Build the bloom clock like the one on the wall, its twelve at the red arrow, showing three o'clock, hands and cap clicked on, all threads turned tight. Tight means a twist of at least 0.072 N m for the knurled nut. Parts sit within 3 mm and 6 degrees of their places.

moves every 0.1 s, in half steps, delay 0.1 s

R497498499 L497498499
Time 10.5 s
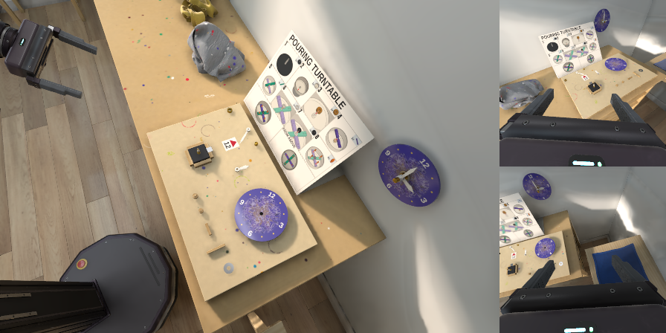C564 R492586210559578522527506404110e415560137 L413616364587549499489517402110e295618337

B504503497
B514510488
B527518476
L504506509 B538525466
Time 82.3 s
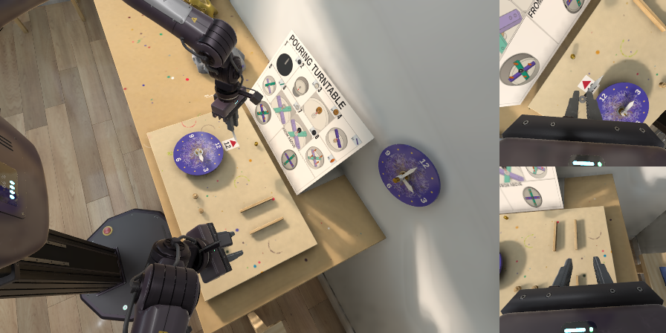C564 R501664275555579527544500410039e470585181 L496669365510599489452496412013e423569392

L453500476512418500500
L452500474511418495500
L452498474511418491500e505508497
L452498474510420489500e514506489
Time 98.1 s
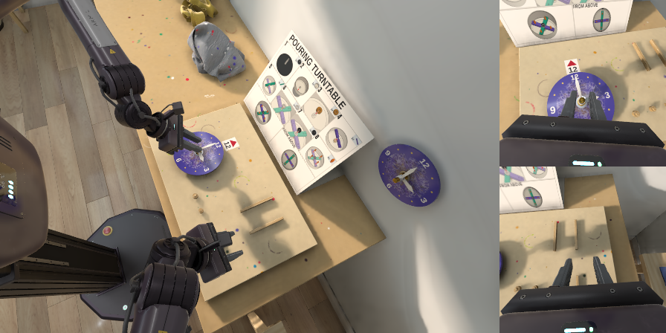C564 R501664275556579527544500410039e470585181 L472671349561579506511499401023e397581408

L495504503495498555500
L491504501495498563500
L490502499494498561500
L490500499494500554477
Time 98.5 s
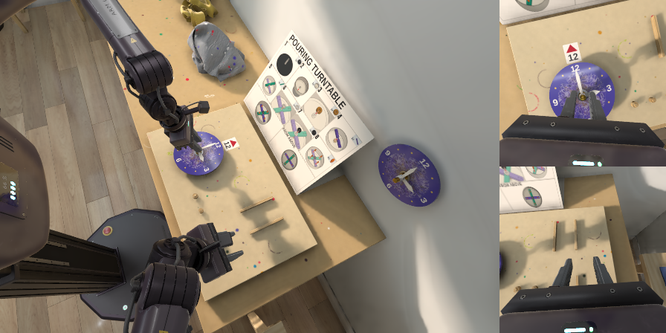C564 R502664275555579527544500410039e470586181 L471672349526597503511500401023e412575401

L492498498496500534500
hold
hold
hold
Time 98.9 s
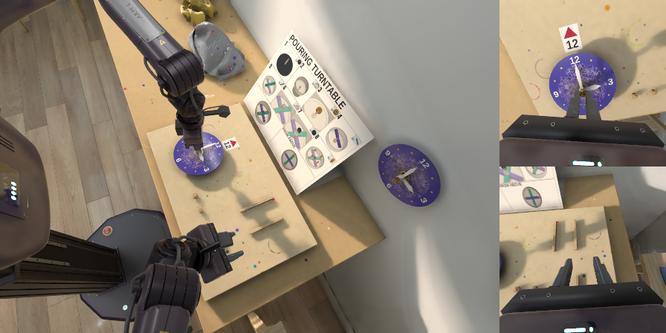C564 R502664275555579527544500410039e470586181 L470672348500600500512500401003e420574395

hold
hold
hold
hold
hold
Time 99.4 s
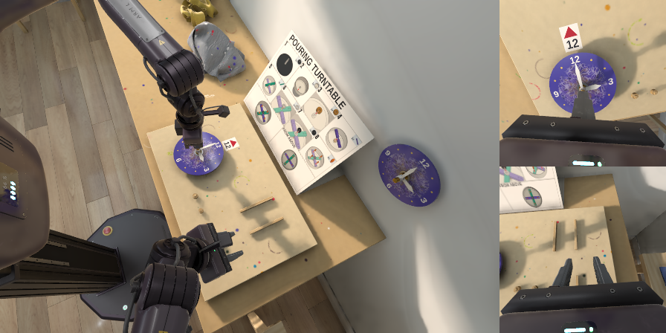C564 R502664275555579527544500410039e470586181 L470672349500600500512500401000e420574395

L498504501
L498510501
L497512499
L497512499
L496518501
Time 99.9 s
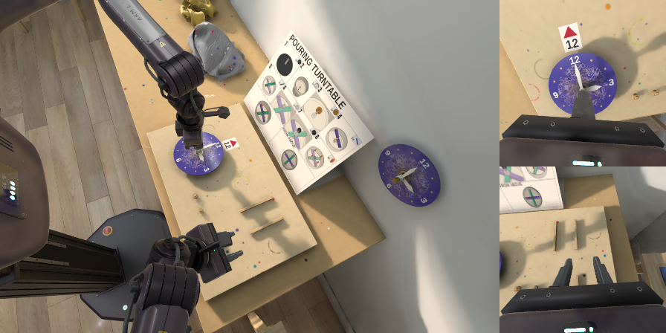C564 R501664275555579527544500410039e470586181 L470673348500600500512500401000e420575394

L497522502
L496526501
L496530501
hold
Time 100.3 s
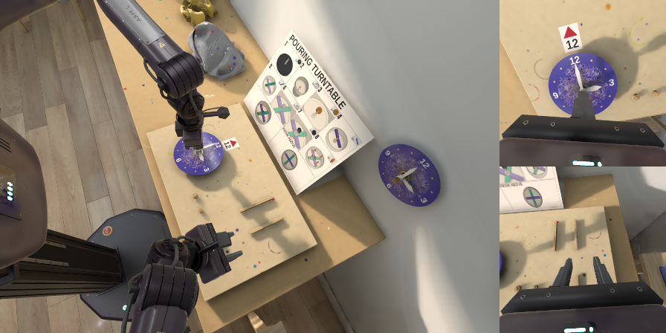C564 R501664275556579527544500410039e470586181 L470673349501600500512500401000e420575394

hold
L496520501
L496508501
L496496501
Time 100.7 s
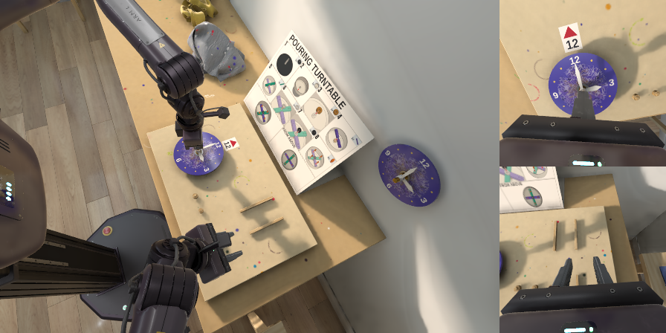C564 R501664275555579527544500410039e470586181 L470673349500600500512500401000e420575394

L496484501
L497476499
L496474501
L496484501
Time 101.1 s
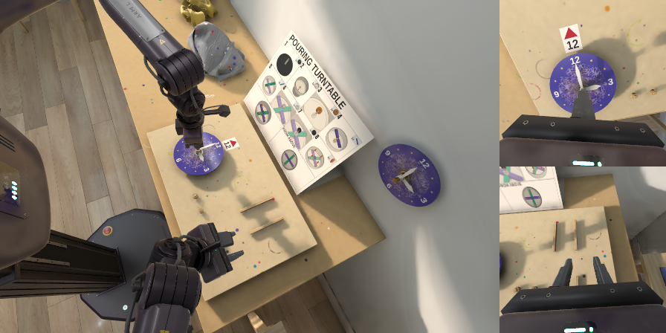C564 R502664275555579527544500410039e470586181 L471671349500600500512500401000e420574395

hold
hold
hold
hold
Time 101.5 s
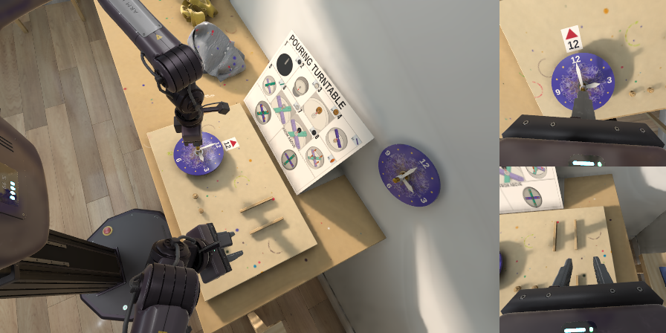C564 R502664275555579527544500410039e470586181 L470669349500600500512500401000e419573395

L485486507e493476504
L471472519e478456514
L453466538e455464529
L434468552e434478541
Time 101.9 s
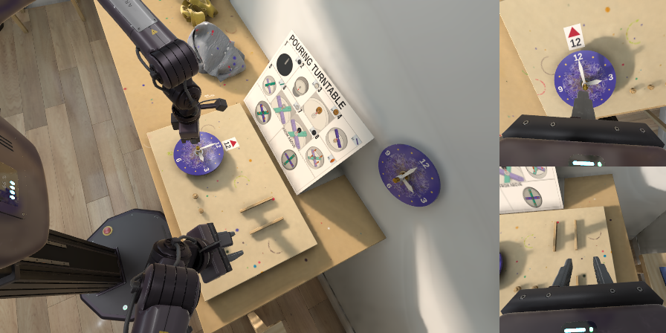C564 R502664275555579527544500410039e470585181 L468666350500600500512500401000e417568396

L427468557
L432468554
L450476540
L468484523
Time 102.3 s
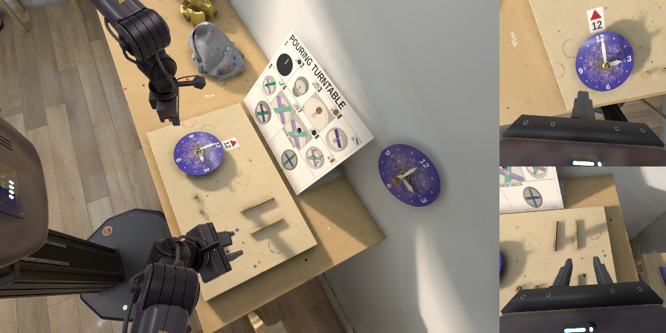C564 R501664275555579527544500410039e470585181 L454659362501600500512500401000e400564406

L483492511
hold
hold
hold
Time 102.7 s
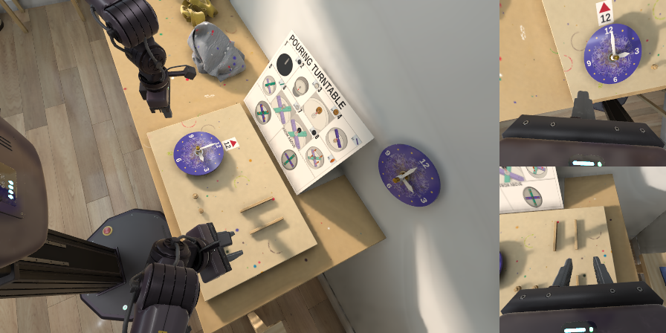C564 R501664275555579527544500410039e470585181 L449657365500600500512500401000e394563408

L509504492501500490500
L523512480502500477524
L538518470503500465500
L548522464507500455500
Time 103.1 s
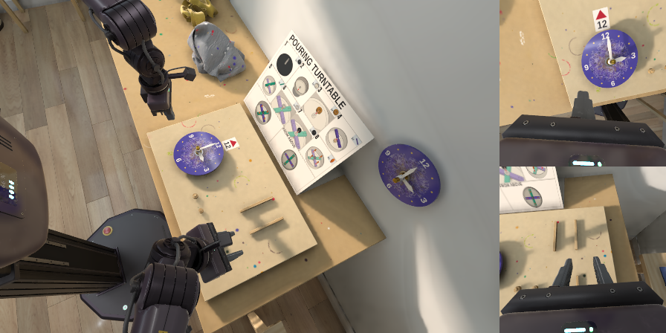C564 R501664275555579527544500410039e470585181 L452658363508600501512500401000e394565408

L555524460506500451500
L555524457505500449500e512532500
L554522455506500446500e512536497
L550520460505500449500
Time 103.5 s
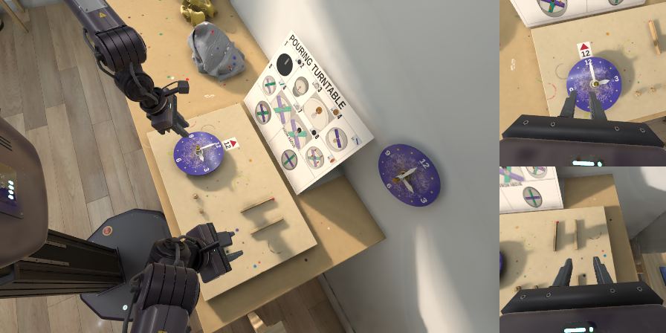C564 R501664275555579527544500410039e470585181 L464663355542591505512500401024e395571408

L531526475504500466500
L514530489502500482500
L506528494
L499524498
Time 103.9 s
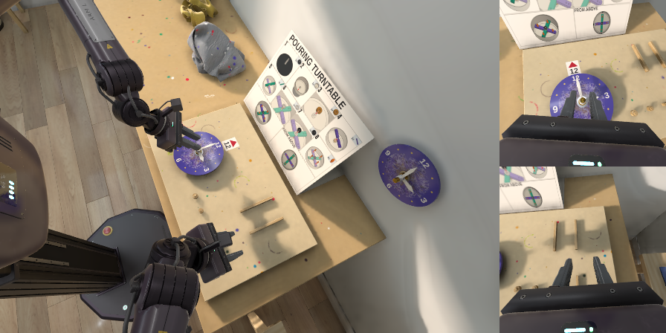C564 R501664275555579527544500410039e470585181 L472669349564577508512500401024e397578408

L497518499
L497512499e496514501
L497506499
L498502501500500500476
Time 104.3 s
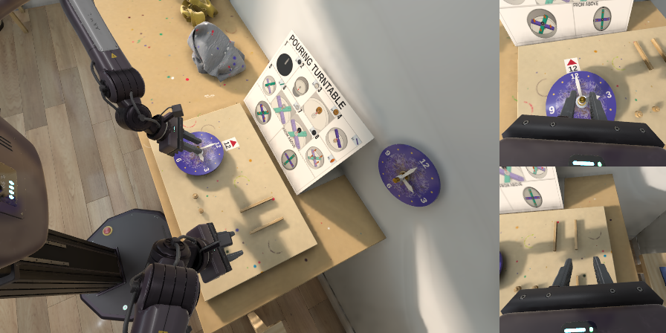C564 R501664275555579527544500410039e470585181 L472674349564576507512500401024e397581408

hold
hold
hold
L497498499
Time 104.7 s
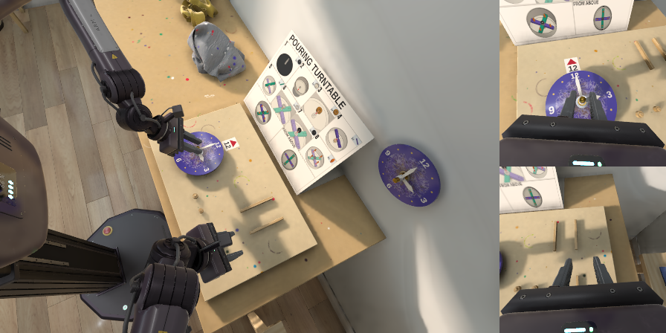C564 R501664275555579527544500410039e470585181 L472674349564576507512500401020e397582408

hold
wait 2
L497496499
L497494499
hold
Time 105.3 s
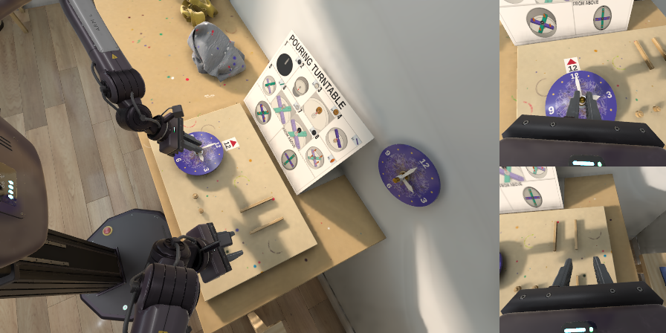C564 R501664275555579527544500410039e470585181 L472674349564576507512500401011e397582408

hold
hold
L498500501
L498502501499500498512
L497502499
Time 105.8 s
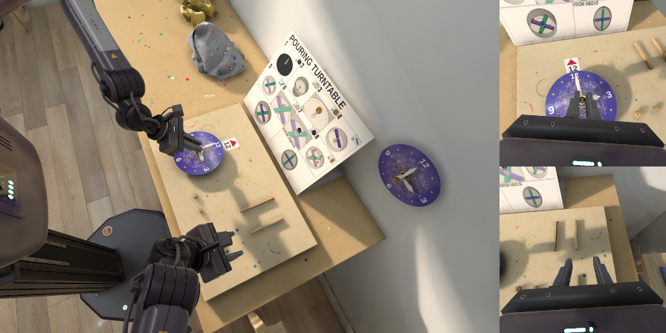C564 R501664275555579527544500410039e470585181 L472674349564576507512500401011e397582408

hold
hold
hold
hold
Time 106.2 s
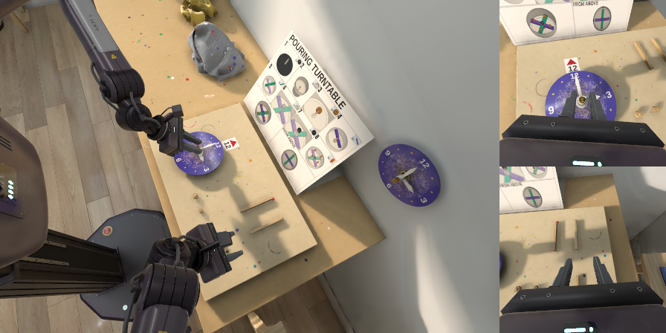C564 R501664275555579527544500410039e470585181 L472674349565576507512499401023e397582408

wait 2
L497474499
L492448505
L467440526
L441444548
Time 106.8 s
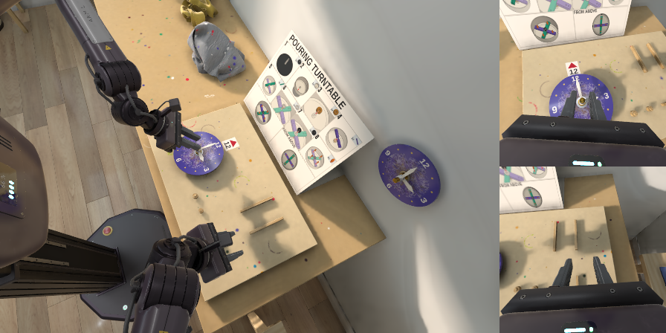C564 R502664275555579527544500410039e470585181 L471667350565576507512499401023e394580409

L422452560
L419458562
L436470549
L459480532
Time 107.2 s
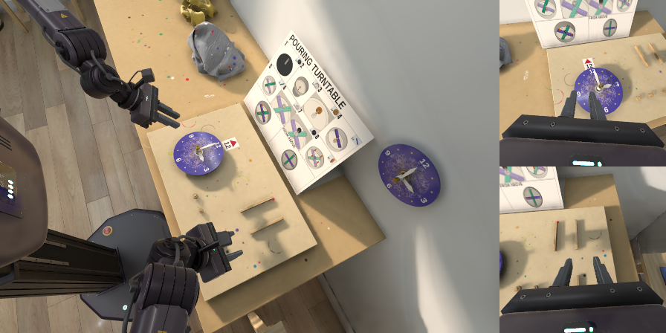C564 R501664275556579527544500410039e470585181 L455657362565576507512499401023e363576412

L481490515
hold
L500500500
L498500501
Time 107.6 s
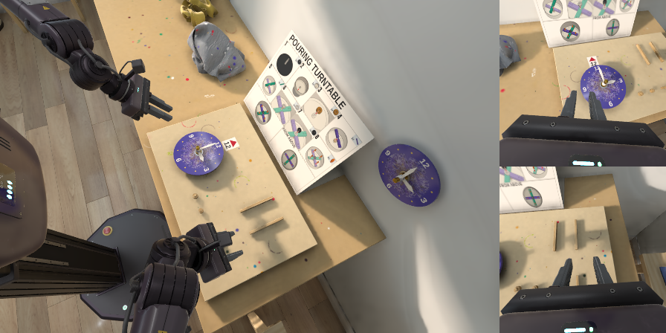C564 R502664275555579527544500410039e470585181 L451655365565576507511499401023e350577409

hold
hold
hold
hold
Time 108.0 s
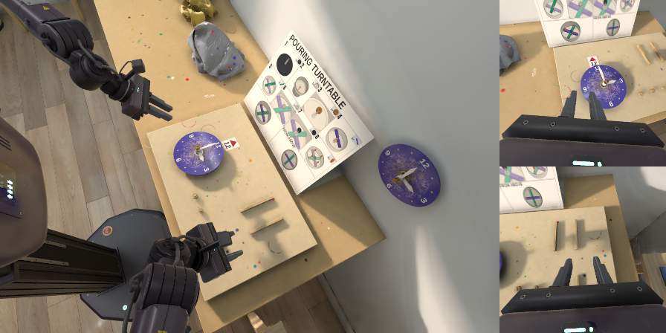C564 R501664275556579527544500410039e470585181 L451655365565576507512499401023e350577409

hold
hold
hold
hold
hold
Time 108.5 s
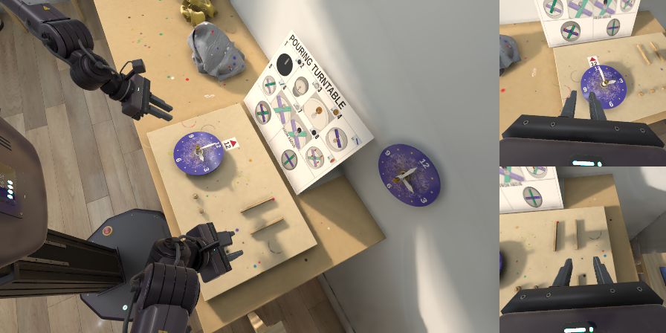C564 R501664275555579527544500410039e470585181 L451655365565576507512499401023e350577409

hold
hold
hold
hold
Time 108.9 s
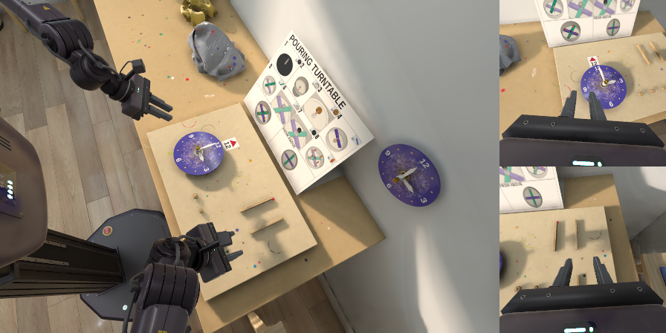C564 R501664275555579527544500410039e470585181 L451655365565576507512499401023e350577409

done
